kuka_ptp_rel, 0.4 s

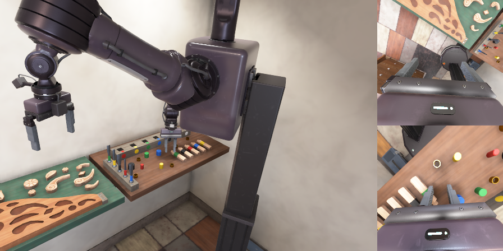R joints 74 64 -125 98 -41 2 -1, 324 -309 59, -13 22 -97, 85 52 0, 34. L joints 146 55 -143 116 -75 24 140, 426 307 400, 0 0 -100, 0 -100 0, 110. Torso joints 898. Base. Camera -122 764 765, 28 -86 -43, -93 -36 9

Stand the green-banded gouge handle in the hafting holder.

R: PTP_REL {A1 -0.58, A2 0.05, A3 1.04, A4 -2.71, A5 -6.85, A6 -0.31, A7 -27.01}
R: GRIP(34.8)
L: PTP_REL {A1 -0.33, A2 0.12, A3 -0.12, A4 0.16, A5 0.33, A6 -0.43, A7 0.15}
SET_torso({t1 3.2})
